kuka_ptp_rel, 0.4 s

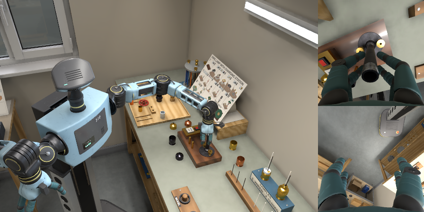R joints 37 134 -9 116 -42 102 103, 271 -389 425, 0 0 -100, 0 100 0, 112, tips 19 -66 131, 19 66 131, -19 66 131, -19 -66 131. L joints 84 67 -90 79 -91 84 -51, 505 447 127, 0 0 -100, 47 -88 1, 24, tips 19 20 131, 19 -20 131, -19 -19 131, -19 19 131. Torso joints 767. Base. Camera 835 -630 1175, -41 69 -59, 86 51 0

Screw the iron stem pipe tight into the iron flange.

R: PTP_REL {A1 -0.07, A2 0.05, A3 0.14, A4 -0.15, A5 0.08, A6 0.12, A7 -0.04}
L: PTP_REL {A1 0.43, A2 -3.36, A3 -0.09, A4 -3.64, A5 -0.02, A6 0.41, A7 47.70}
L: GRIP(24.0)
L: SET_middle({middle_x 0.0, middle_y -1.2, middle_z -0.3})
SET_torso({t1 -0.9})
